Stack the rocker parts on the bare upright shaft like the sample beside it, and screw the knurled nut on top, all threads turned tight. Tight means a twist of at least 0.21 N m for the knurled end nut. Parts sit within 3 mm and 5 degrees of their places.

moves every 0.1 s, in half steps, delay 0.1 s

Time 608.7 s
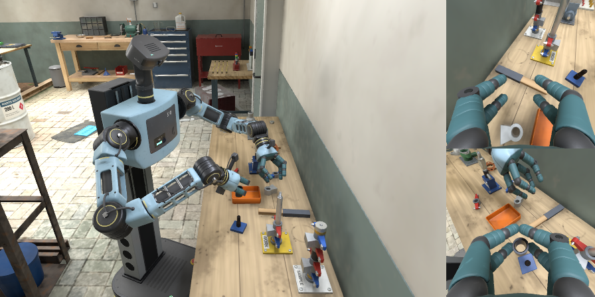C528 R517655476552565555572501431000t519491628i519505626m481518631r481481631e421648422 L550669508529561426407500464043t519529631i519470631m481470631r481530631e502656616

R582400417498546499500e558452497
R587406417500546497500
R592414415500546497500
R589432418500542497500
R582452426500538497500
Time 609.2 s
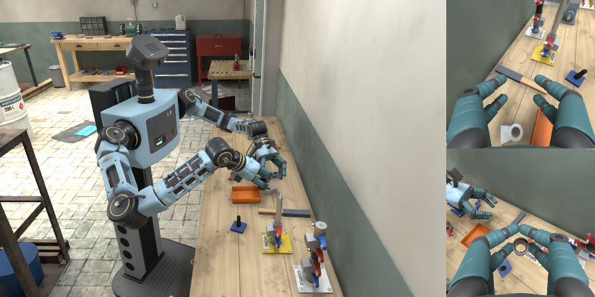C528 R536637458567565536547501412000t519491628i519505626m481518631r481481631e434638423 L550669508529561426407500464043t519529631i519470631m481470631r481530631e502656616

R561474444498528499500
R536488468
R513496488497508497500
hold
hold
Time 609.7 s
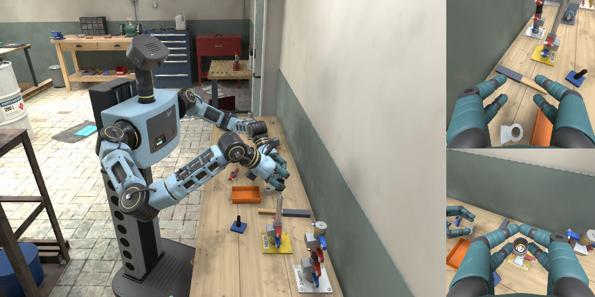C528 R544633450571564527535500406000t519491628i519505626m481518631r481481631e439635425 L550669509529561426407500464043t519529631i519470631m481470631r481530631e502656616

hold
R504518501500500500500
R509536502
R506544502
R503542503
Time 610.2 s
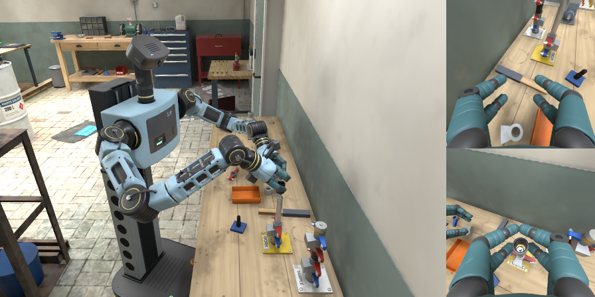C528 R546638451572564527535500406000t519491628i519505626m481518631r481481631e439637425 L550669509529561426407500464043t519529631i519470631m481470631r481530631e502656616

R499542502
R497550500
R497568500
R497586500
R498598499e478534504
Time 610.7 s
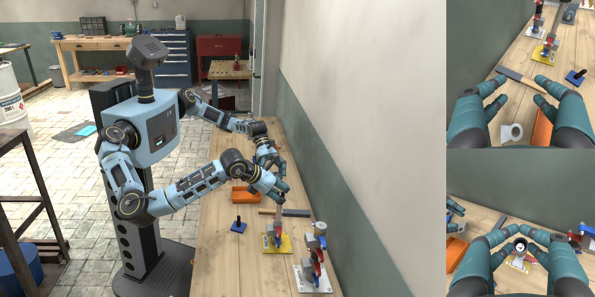C528 R546650451572564527535500406000t519491628i519505626m481518631r481481631e436643426 L550669509529561426407500464043t519529631i519470631m481470631r481530631e502656616

R500600500e479532506
R499586502
R497568500
R497540500t500496501i500505501m500491497r500511496
R499520502t500488502i500515503m500502499r500500499
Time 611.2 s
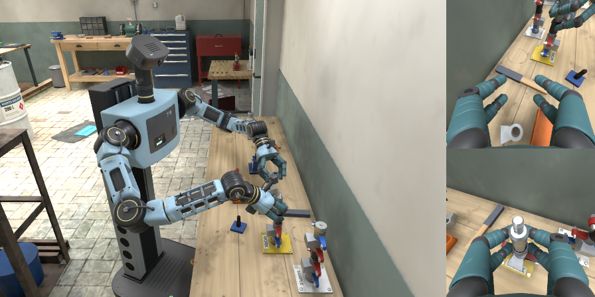C528 R546667451572564527535500406000t519490628i519505627m481518631r481481631e432648427 L550669508529561426407500464043t519529631i519470631m481470631r481530631e502655616

R499506502t500483503i500522504m500509500r500492500
Rt500485502m500511500r500491500
R499496502m500510501r500491500
R497492500i500506501m500505500r500496500
R487480497m500501500
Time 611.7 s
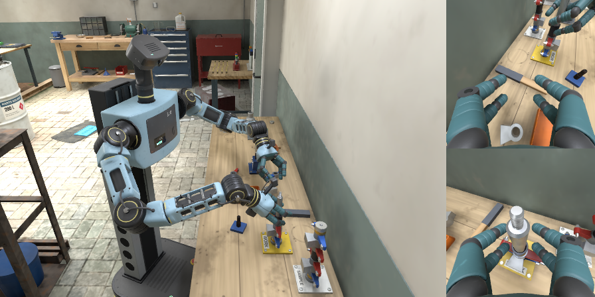C528 R546668451572564527535500406037t519473631i519526630m481528631r481471631e432649427 L550669508529561426407500464043t519529631i519470631m481470631r481530631e502655616

R474470493
R455468485
R439472479
R437478478
R445484481
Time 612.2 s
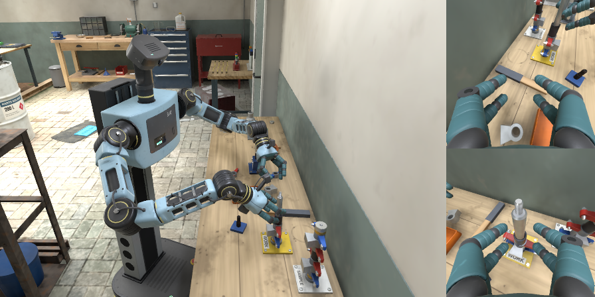C528 R537662447572564527535500406039t519472631i519528631m481528631r481471631e424647423 L550669509528561426407500464043t519529631i519470631m481470631r481530631e502655616

R465490488
hold
hold
hold
hold
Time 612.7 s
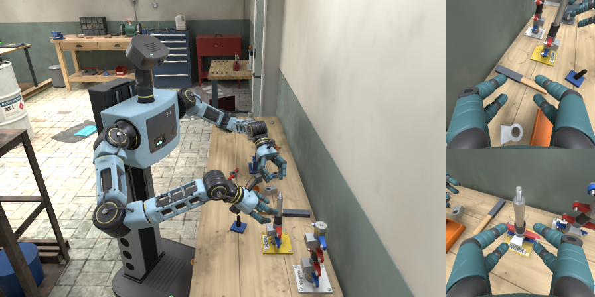C528 R533661446572564527535500406039t519472631i519528631m481528631r481471631e420646421 L550669508529561426407500464043t519529631i519470631m481470631r481530631e502655616

hold
R490464512501504498500 L488466508500508500500
R482426524503506497500 L480432514500516500500
R479390540502508494500 L470398522500524500500
R483374551 L465382528500530500500
R489366559501500496500 L463374531502532501500
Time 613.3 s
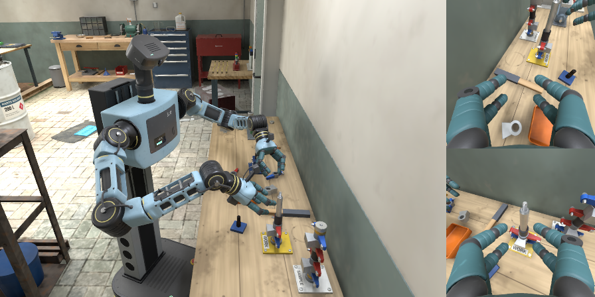C528 R531649450574563525532500405039t519472631i519528631m481528631r481471631e422642420 L546658511522561424404500473043t519529631i519470631m481470631r481530631e504650618

R495366561500496497500e563452504 L461370533502534501500
R496378557500492497500 L461368533500536500500
R495400549500492500500 L461370533500536500500
R495434530 L464384530500534500500
L471406525499528502500
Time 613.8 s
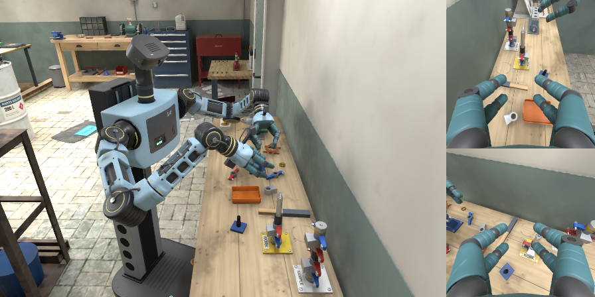C528 R530624461574562527535500406039t519472631i519528631m481528631r481471631e433634421 L539631517503562422400500496043t519529631i519470631m481470631r481530631e510640616

R498488506 L481438516499520502500
hold
L495488503500504500500
hold
hold
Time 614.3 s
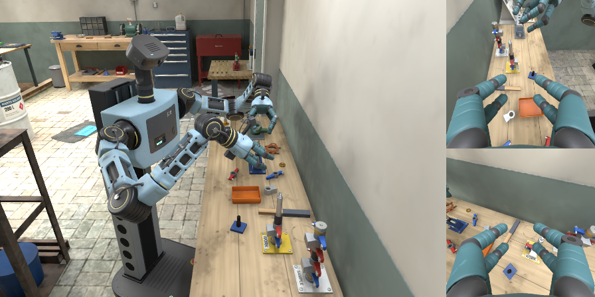C528 R530622462573562528536500407039t519472631i519528631m481528631r481471631e433633421 L536621520494562421400500507043t519529631i519470631m481470631r481530631e512638615

hold
R497494500 L497494500e500492503
R497482500e500482500 L497482500e500478503
R497462500e500464500 L497462500e502462501
R497446500e503450500 L497446500e503450497
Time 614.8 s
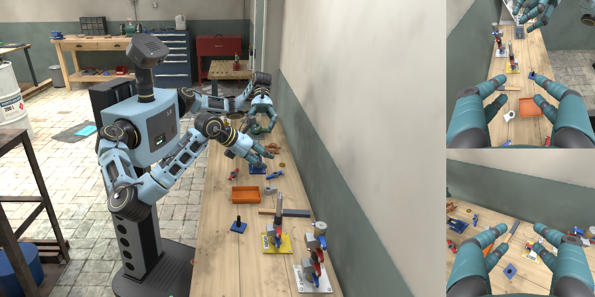C528 R530620462573562528536500407039t519472631i519528631m481528631r481471631e433632421 L535620520495562421400500507043t519529631i519470631m481470631r481530631e512636615

R497436500e506444502 L497436500e504444495
R497438500500498500500e506444502 L497438500e502444494
R499446502e502446501 L499446502e498446499
R499460502e497456500 L499460502e497456503
hold
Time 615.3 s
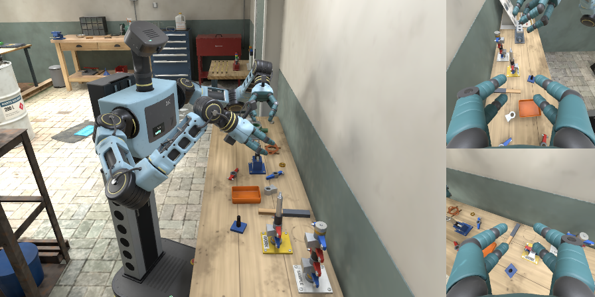C528 R530607462573562529536500407039t519472631i519528631m481528631r481471631e434619421 L535607520495562421400500507043t519529631i519470631m481470631r481530631e512623615

hold
hold
hold
B500502500
B501510500
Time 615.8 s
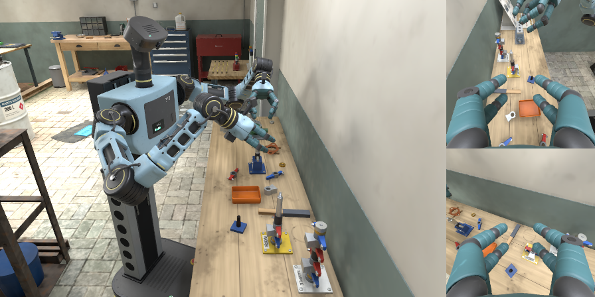C528 R530606462573562529536500407039t519472631i519528631m481528631r481471631e434618421 L536606520495562421400500507043t519529631i519470631m481470631r481530631e512622615

B501521500
B502533500
B503544500
B503552500
B503556500
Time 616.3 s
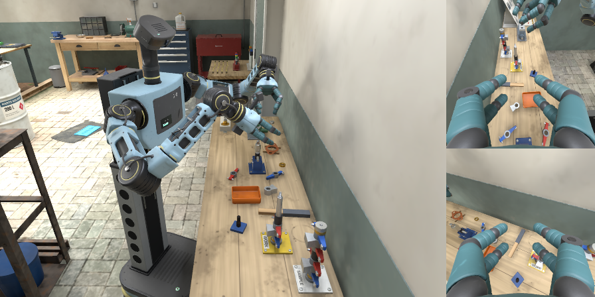C528 R539606480573562529536500407039t519472631i519528631m481528631r481471631e443618439 L545606537495562421400500507043t519529631i519470631m481470631r481530631e521622633

B503557501
B503556501
B503552500
B503546500
B503536500
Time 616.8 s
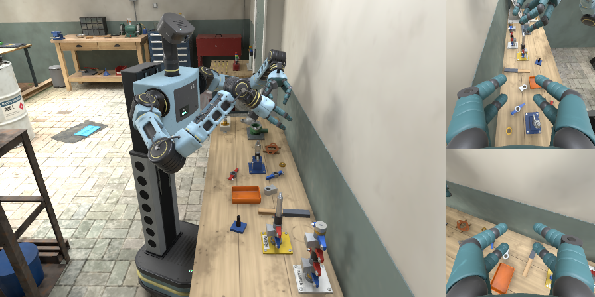C528 R553606507573562529536500407039t519472631i519528631m481528631r481471631e456618465 L558606565495561421400500507043t519529631i519470631m481470631r481530631e535622659

B502525500
B501513500
hold
hold
hold
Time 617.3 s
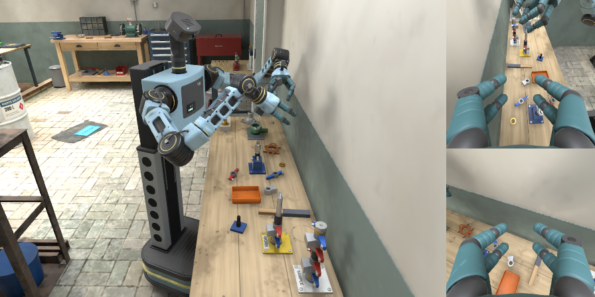C528 R555606512573562529536500407039t519472631i519528631m481528631r481471631e459618471 L561606570495562421400500507043t519529631i519470631m481470631r481530631e538622665

hold
hold
hold
hold
hold
